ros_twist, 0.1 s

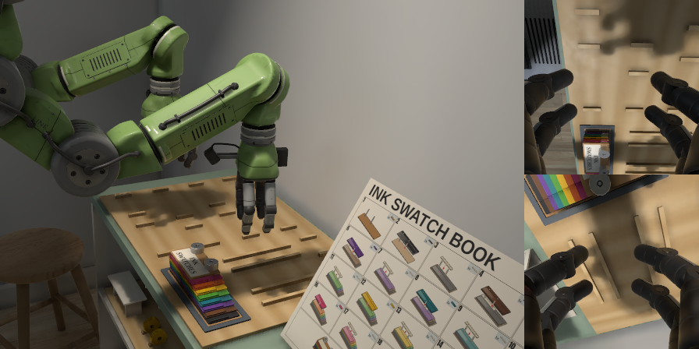R 461 -214 884, 0 0 -100, 32 95 0, 40, tips 19 -28 147, 18 28 147, -18 27 146, -18 -27 146. L 396 64 903, 0 0 -100, 100 0 0, 69, tips 18 42 147, 18 -42 147, -18 -42 147, -18 42 147. Base. Camera -11 -1059 1368, 46 80 -38, 88 -48 5

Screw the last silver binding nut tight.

finished: true
